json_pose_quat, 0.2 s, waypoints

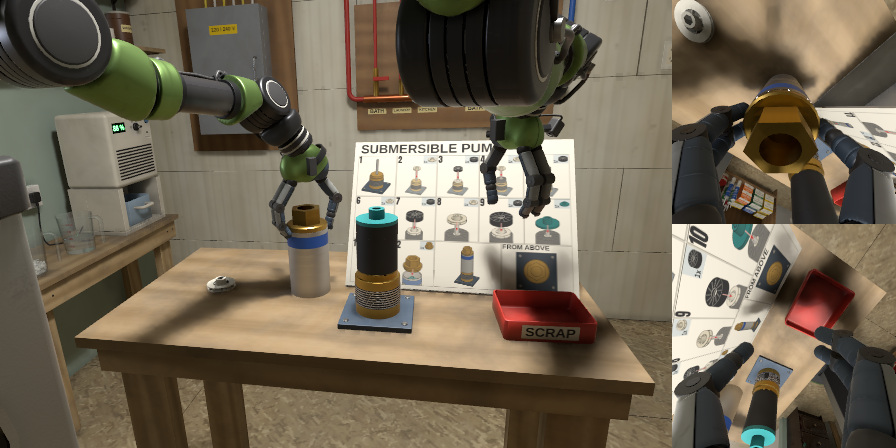R 583 -388 988, 0 0 -100, -85 -53 0, 67, tips 0 -43 145, 12 41 147, -12 41 147. L 621 -35 931, 0 0 -100, 57 -82 0, 69, tips 0 42 145, 12 -44 146, -12 -45 146. Base. Camera -172 -237 1177, 94 18 -29, 17 -98 -4
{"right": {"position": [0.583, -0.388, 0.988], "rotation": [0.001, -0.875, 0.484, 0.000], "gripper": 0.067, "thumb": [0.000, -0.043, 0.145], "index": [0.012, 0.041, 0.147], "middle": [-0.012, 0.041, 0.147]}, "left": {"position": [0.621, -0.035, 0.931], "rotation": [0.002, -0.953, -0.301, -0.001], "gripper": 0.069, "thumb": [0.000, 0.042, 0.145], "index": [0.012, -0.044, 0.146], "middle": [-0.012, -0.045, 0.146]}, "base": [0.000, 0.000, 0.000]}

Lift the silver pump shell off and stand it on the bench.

{"right": {"index": [0.012, 0.042, 0.147], "middle": [-0.012, 0.042, 0.147]}, "left": {"position": [0.619, -0.034, 0.929], "rotation": [0.001, -0.953, -0.304, -0.001], "thumb": [0.000, 0.043, 0.145], "index": [0.012, -0.046, 0.146], "middle": [-0.012, -0.046, 0.146]}}
